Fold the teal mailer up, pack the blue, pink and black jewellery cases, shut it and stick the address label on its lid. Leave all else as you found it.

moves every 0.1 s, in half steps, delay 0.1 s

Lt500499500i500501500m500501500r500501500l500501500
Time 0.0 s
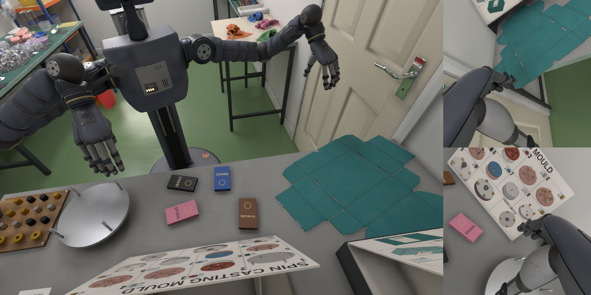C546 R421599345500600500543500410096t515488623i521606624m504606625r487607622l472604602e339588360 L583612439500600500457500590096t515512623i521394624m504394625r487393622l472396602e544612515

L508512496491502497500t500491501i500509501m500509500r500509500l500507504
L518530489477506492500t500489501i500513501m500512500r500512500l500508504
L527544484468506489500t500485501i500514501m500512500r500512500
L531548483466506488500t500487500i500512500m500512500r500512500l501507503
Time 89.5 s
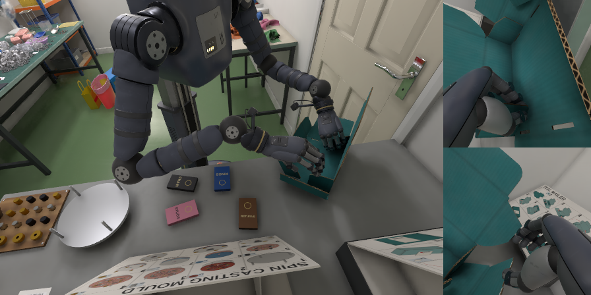C546 R549619341552584483580446474046t516519624i521579625m504579625r488580622l472582609e426614344 L591655389540589476530512595000t515464624i521450624m507453624r488451620l473450608e545617492

R551534501497500487500m500501500
R543530490497500490500
R539520485498500494500
R538512483
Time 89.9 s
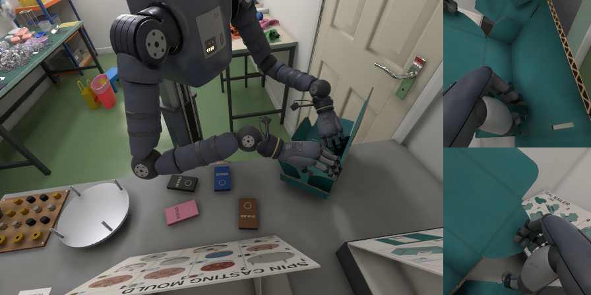C546 R560625341559579481575438475050t515515624i521579625m504580625r488580622l472582609e435620352 L591655389540588476530512595000t515464624i521450624m507453624r488451620l473450608e545617492

R536508482
R538506480
R533506484
R498502501m500501501
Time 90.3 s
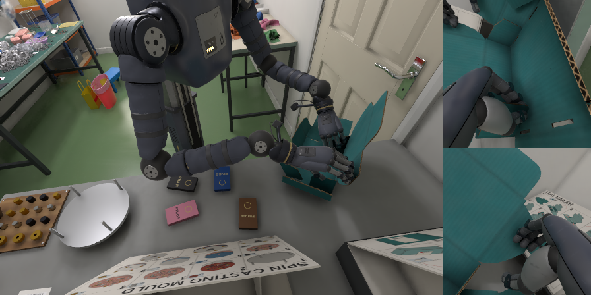C546 R568626337559578481574438475050t514514624i521579625m504579625r488580622l472582609e442621351 L591655389540588476530512595000t515463624i521449624m508452624r488451620l473450608e545618492

R463500521e461500505
R447500529m500501501e447500513
R446500535501500502500m500501500
R453504557503506508500
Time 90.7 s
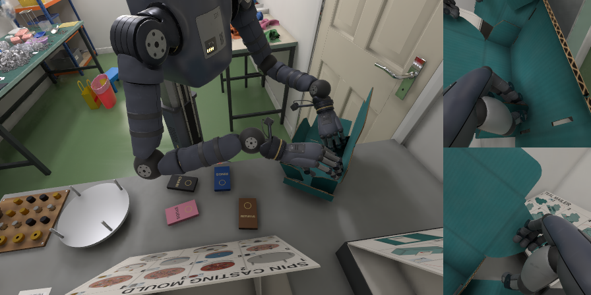C546 R560626342559578481574438475051t514514624i521580625m504580626r488580622l472582609e436621352 L591655389540588476530512595000t515463624i521449624m508452624r488451620l473450608e545618492

R462508578505510513500m500500499
R471510589507512515500
R474512594508514517500e503516594
R475512595506514518500e507510568
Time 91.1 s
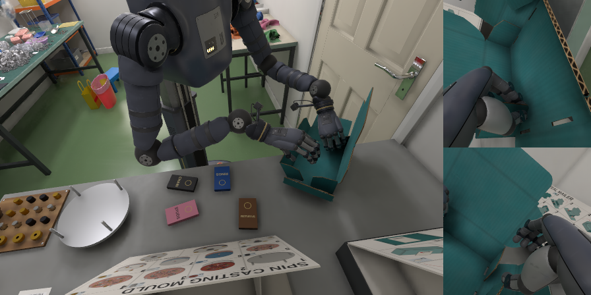C546 R551627360550584480577446467051t514514624i521580625m504580625r488580622l472582609e431624368 L591655389540588476530512595000t515463624i521449624m508452624r488451620l473450608e545618492

R477512594506512518500e514506535
R479518590508512517500e521506517
R483524579507512515500e528506503
R499540547506508511500e529502475
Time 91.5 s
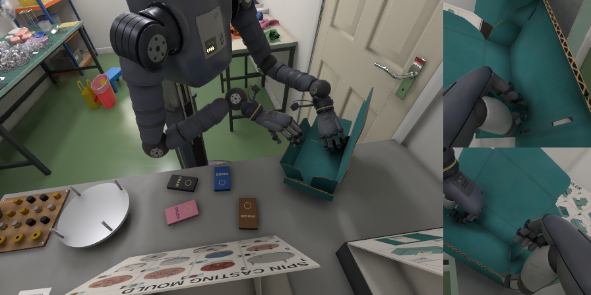C546 R545631381537591480579458456051t514514624i521580625m504580625r488580622l472582609e434626379 L591655389540588476530512595000t515463624i521449624m508452624r488451620l473450608e545618492

R511550514e520500467
R510536497e508500481
R505512496501500502500e503500495
R503502498
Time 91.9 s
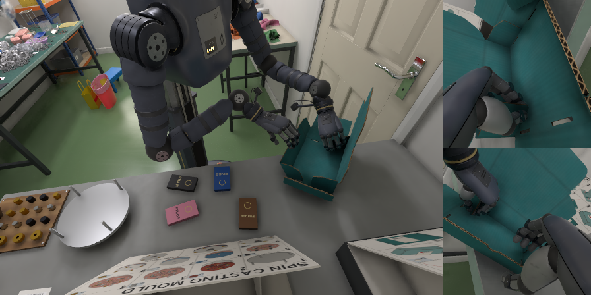C546 R545638384534592481580461454051t515514624i521580625m504580625r488580622l472582609e438626374 L591655389540588476530512595000t515463624i521449624m508452624r488451620l473450608e545618492

hold
Rt500504500i500496500m500496500r500496500l500496500
R503508495500498500500t500505500i500495500r500495500 L494526502t505465482i498516492m497507496
R507514492m500496500r500495500l500496500
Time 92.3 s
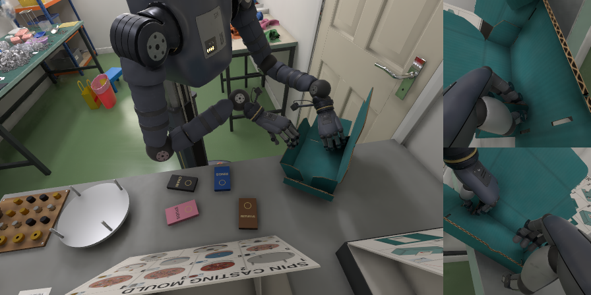C546 R546639384534592481580462454048t515515624i521578625m504578625r488578622l472580609e438626374 L591655389540588476530512595000t515463624i521449624m508452624r488451620l473450608e545618492

R508516491500498500500t500504500i500495500m500496500r500494500l500496500 Lt504466483
R508516491t500503500i500496500m500496500r500494500l500496500 L493524501
R505516491500498500500t500503500i500496500m500496500r500494500l500495500 Lt503467484i498515493
R507514492t500503500i500496500m500496500r500494500l500495500 L493522501
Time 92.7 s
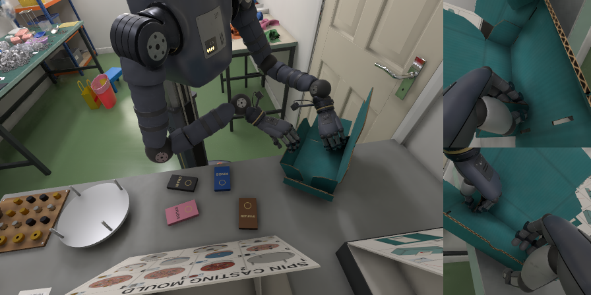C546 R547642383534592481580461455038t515520624i521572625m504573625r488571622l472575609e438626373 L591655389540589476530512595000t516462624i522449624m503452624r488451620l473450608e545618492

R508514491499498498500t500503500i500496500m500496500r500494500l500495500
R508516491t500503500i500496500m500496500r500494500l500495500 L497516500t506471486i503518492m502509495
R507516492500498500500t500503500i500496500m500496500r500494500l500495500 L496514501
R505516491500498500500t500503500i500496500m500496500r500494500l500495500 L496514501
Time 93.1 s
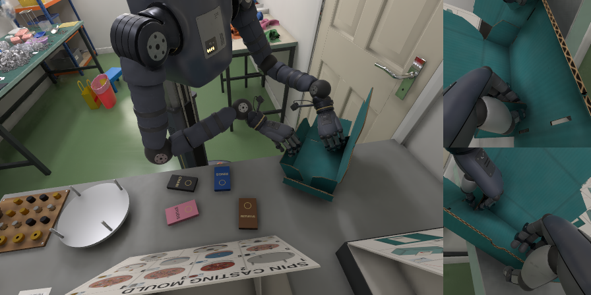C546 R548645381535592481581461456030t515523624i521567625m504568625r488564622l472569609e438626371 L591655389540589477530512595000t515460623i519447625m504450625r488451620l473450608e545618492

R505516491500498500500t500504500i500496500m500496500r500494500l500494500
R505514493500498500500t500504500i500496500m500496500r500494500l500494500 L497516502
R505508496t500504500i500496500m500496500r500494499l500494500
Rt500504500i500496500m500496500r500494499l501494500
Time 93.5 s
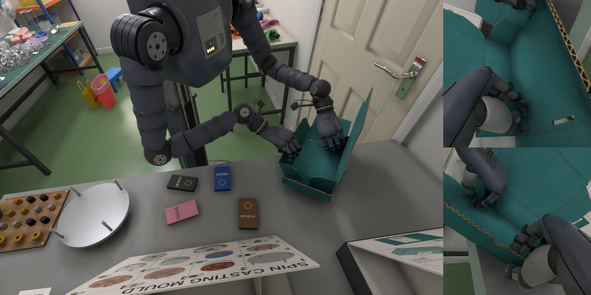C546 R549648380535592482581461457021t515527624i521562625m504564625r488557622l472562609e438626369 L590655389539589476530512595000t516460623i521447625m505450625r488451620l473450608e545618492

Rt500504500i500495500m500496500r500495500l501494500
Rt500504500i500495500m500496500r500497500l500494500
Rt500504500i500495500m500496500
Rt500504500i500495500m500496500l500497500
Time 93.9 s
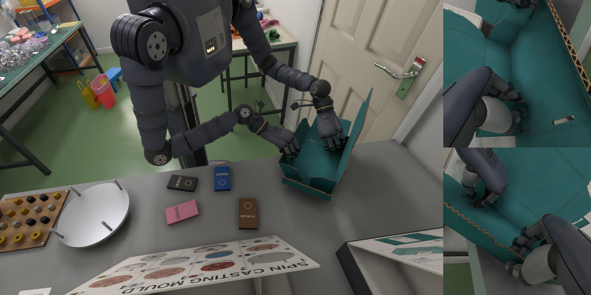C546 R550648380535592482581461457011t515532624i521557625m504559625r488551622l472555610e438626369 L590655389539589476530512595000t516460623i521447625m505450625r488451620l473450608e545618492

Rt500504500i500495500m500496500
Rt500505500i500495500m500496500 Lt502472486m500510494
Rt500499500i500497500m500495500
Rt500502499m500501500r500498500l500498500
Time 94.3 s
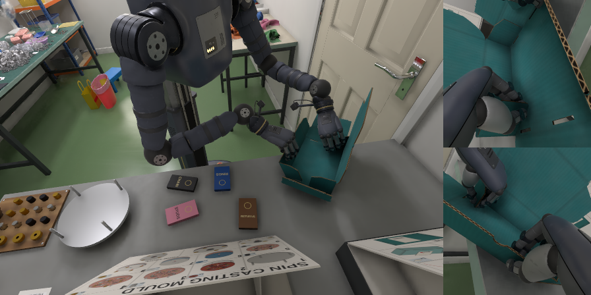C546 R549648380535592482581461457003t515535625i521552626m504554625r488551621l472553609e438626369 L590655389539589476530512595000t516460623i521447625m507450625r488451620l473450608e545618492

Rt501514496i499493497m500499499r500497500l500497500 Lm497512493
Rt503526490i499487494m500496497
Rt504533485i498482491m501492496
Rt504530485r501494497 L497516502
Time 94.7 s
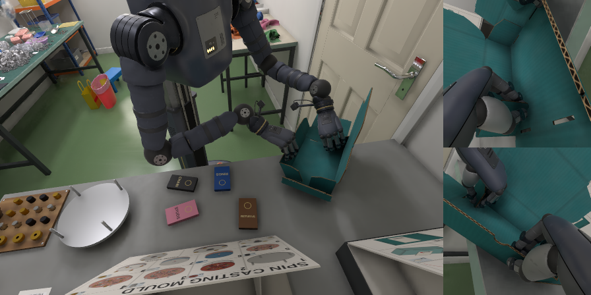C546 R549648380535592482581461457000t515538624i522551626m504552624r487550622l472550610e438626369 L591655389539589476530512595000t516461623i521447625m508451625r488451620l473450608e545618492

R501500502t503530485i497480490r501493497l500499500
hold
hold
Rr502493496 Lt503472486m497513492
hold
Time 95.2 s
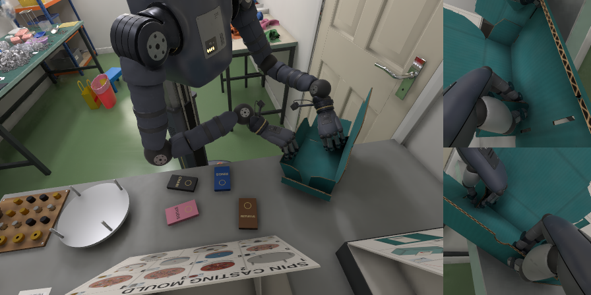C546 R550648380535592482581461458000t515539624i520551626m505551624r487549622l472549610e438626369 L590655389539589476530512595000t516461623i521447625m508451625r488451620l473450608e545618492

hold
Lm499511494 B500500495
B500500481
L497516500 B500500463
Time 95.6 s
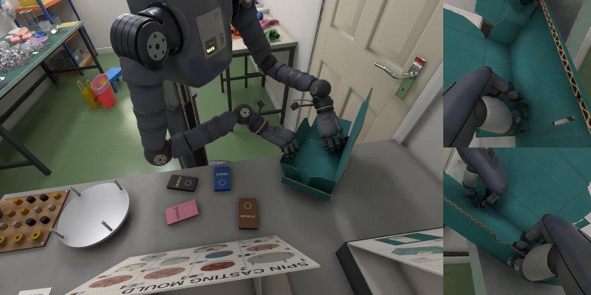C546 R549648380535592482581461457000t515539624i520551625m505551624r487549622l472549610e437626369 L590655389539589476530512595000t517461623i521447625m505451624r488451620l473450608e545618492

R499500496 B500500449
L498516494 B500500444
R499500496 B500500447
B500500458
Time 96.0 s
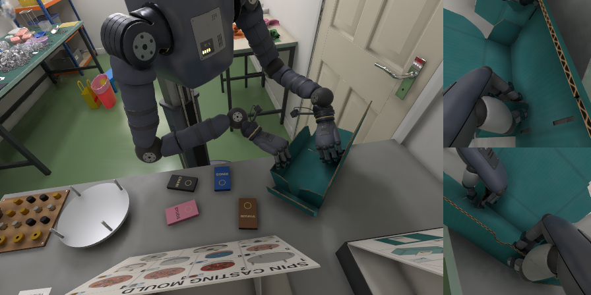C546 R540648368532592477575461446000t515539624i520551625m505551624r487549622l472549610e428625374 L582655371535589471543512589000t517461623i521447625m506451625r488451620l473450608e552618480

B500500475
R503500500500500500500 L502516501
L503516503
hold
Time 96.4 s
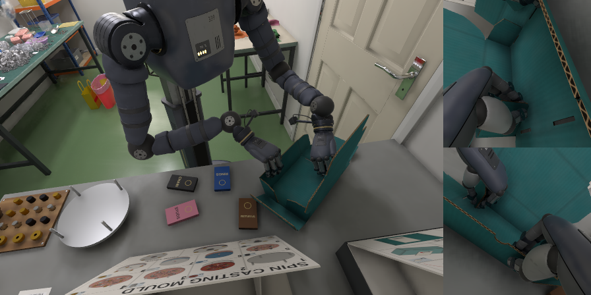C546 R533648362530592474570460440000t515539624i520551625m505551624r487549622l472549610e422625377 L575655361533589468551512585000t517461623i521447625m506451625r488451620l473450608e555618472

hold
Rt503524489i499484493m500496498r501495497 L501504498500500500500 B500500500
R500500500t501510497i500494498m500498500r500498499 L503506500t504469484i498520490m499512492
R500498500t500499500i498501500m500501500r500501500l500501500 L501510498t504468483r500501500
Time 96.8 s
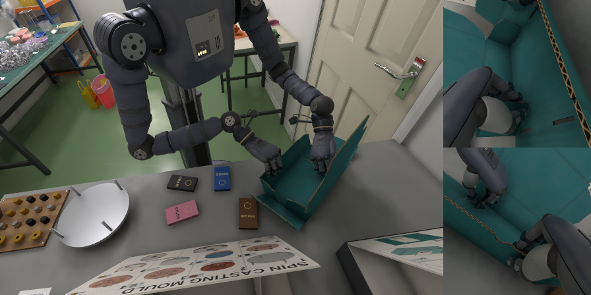C546 R534648362530592474570460441000t515539624i522551626m505551624r487549622l472549610e422625377 L575655362533589468551512585000t517461623i521447625m506451625r488451620l473450608e555618473

Rt498498500i495502500m500502500r500503500l500502500 L500514500m499513492
R500498500t499497500i498503500m500504500r500504500l500504500 L500516500
R499494502t499497500i499504500m500504500r500504500l499505500 L500518500
R493478505t500489500i500514500m500512501r500516501l499517500
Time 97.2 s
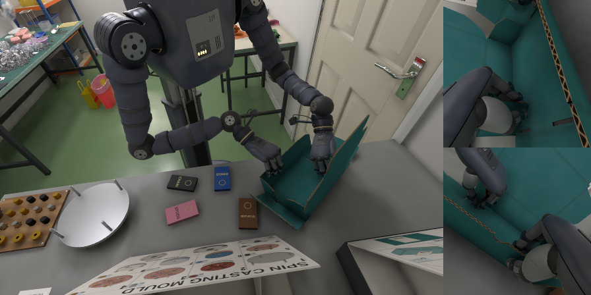C546 R533648362530592474570460440003t515536624i520554626m505553624r487551621l472551609e422625377 L575655361533588467551513585000t517461623i521447625m506451625r488452620l473450608e555618473

R490460510t500482500i500517500m500517501r500519500l500522500
R492450507497498497500t500476500i501520500m500520501r501522500l501523501
R503446500493498492500t500481500i501521500m499521501r500522500l501522500
R522450482487498484500m499516500r500516500l501513500
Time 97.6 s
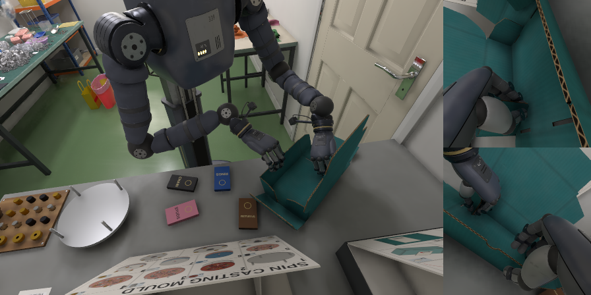C546 R532640364531591474570459441036t515519624i520570626m505570625r487571622l472573610e422625378 L575655361533588467551513585000t517461623i521448625m506451625r488452620l473450608e555618473

R544456468482496478500l501507499e515498471
R551462462480494474500i500503499l501503499e518498465
R553464460479494472500l500503499e517498473
R551464459479494472500e520498478
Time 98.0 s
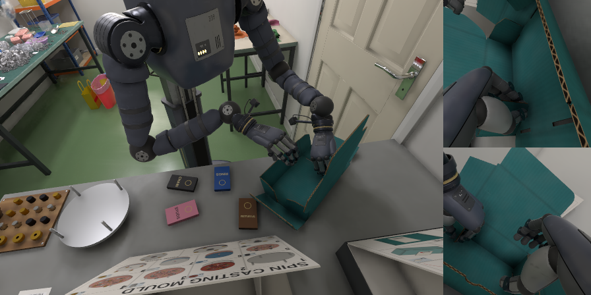C546 R540629358546581464564442449063t515508624i521585626m504586625r487586622l473586610e425625373 L575655361533588467551513585000t517461623i521448625m506451624r488452620l473450608e555618473

R553464460480494471500e523498478
R553468460482494475500
R551474459485496480500
R544486461492498488500
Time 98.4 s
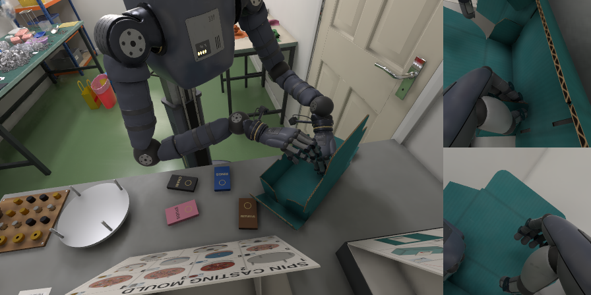C546 R552620349563564455552423463063t515508624i521586625m504586625r487587622l472589609e430625368 L575655361533588467551513585000t517461623i521448625m506451625r488452620l473450608e555618473

R538498466
R535502466
R535504466
R535504466e531494481
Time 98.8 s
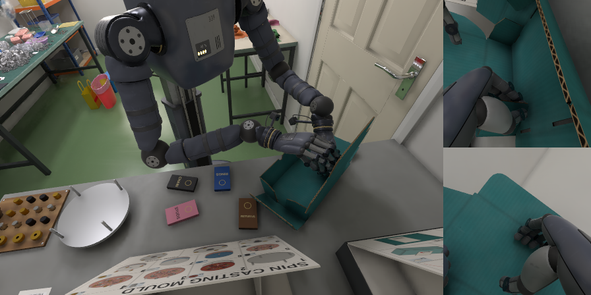C546 R561618341566558453548419466063t515508624i521586625m504586625r487586622l472589609e438624365 L575655361533588467551513585000t517461623i521448625m506451625r488452620l473450608e555618473

R528502471502500501500e525492479
R488496493507500508500e492494481
R443490516510500516500e455496482
R422488527513500518500m500501501e443496482
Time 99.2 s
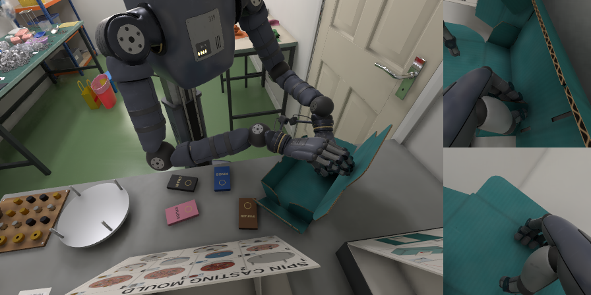C546 R564618337565561454550421465063t515508624i521586625m504585625r487586622l472589609e441623361 L575655361533588467551513585000t517461623i521447625m506451625r488452620l473450608e555618473

R418488522515500520500r500502500
R416494502515498523500r500501500
R412500478516496525500r500500499
R410504458516496525500r500499500e422452434
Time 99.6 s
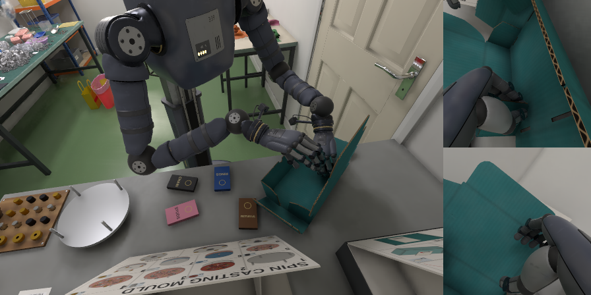C546 R546616341555574462561433457063t515508624i521586625m504586626r487587622l472589609e428621356 L575655361533588467551513585000t517461623i521447625m506451625r488452620l473450608e555618472

R411508448517494524500e417438428
R412508447515494523500e414428431
R413510448514496524500e417418438
R413516448514498521500
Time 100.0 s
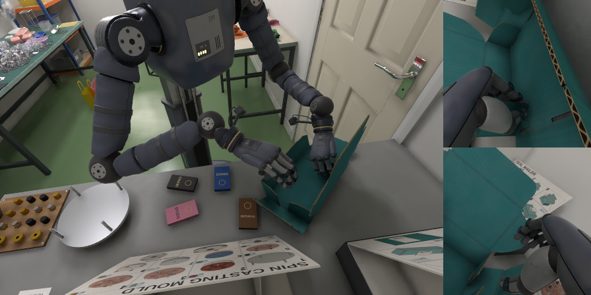C546 R525618331542587473573450453063t515508624i521586625m504586626r487586622l472589609e410608341 L575655361533588467551513585000t517461623i521448625m506451625r488452620l473450608e555618473

R417524451513500518500
R428540465510502513500
R443556482505504509500 Lt504469484i498520490m500513492r500501500
R465570505
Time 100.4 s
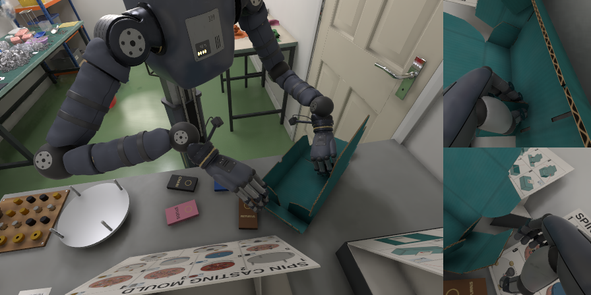C546 R506623322530594482579465450063t515508624i521586625m504586626r487586622l472589609e392590334 L575655361533588467551513585000t517461623i521448625m506451625r488452620l473450608e555618473

R487572523
R498546519 Lm501509494r500501500
R501516506 Li498520489m501508495
hold
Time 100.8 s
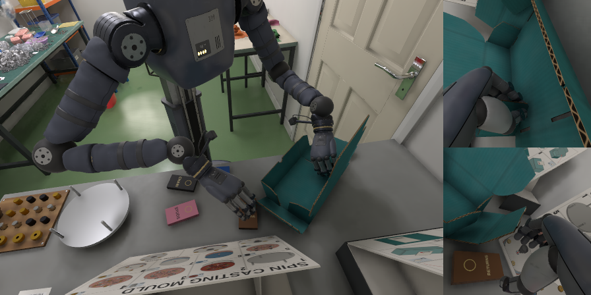C546 R501637325528594482579467448063t515508624i521586625m504586626r487586622l472589609e388592341 L575655361533588467551513585000t517461623i521447625m503452624r488453620l473450608e555618473

Lm502505497r500501499
hold
hold
R505518491500498500500t500492500i500508500m500508499r500508500l500505499 Lt502469485i497520490m502507496r500501500
R507536482500496500500t500488500i500512500m500512499r500512500l500508497 L499516502
